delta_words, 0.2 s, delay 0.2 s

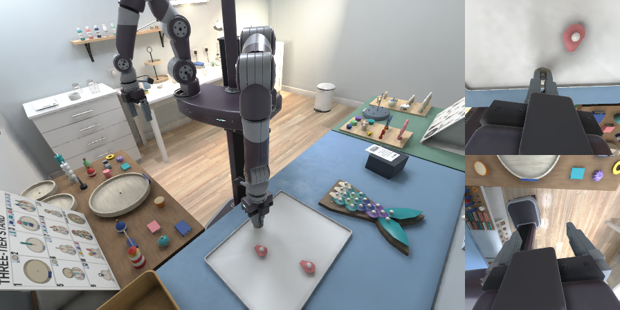R -435 390 883, 0 100 0, -83 0 56, 94. L 39 641 489, 0 100 -1, -86 0 -51, 12. Base. Camera 1489, -4 58 81, 100 8 0

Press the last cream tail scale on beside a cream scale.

R away 1 tipaway 0 L right 68 up 30 away 22 ccw 3 close 12 B500500500
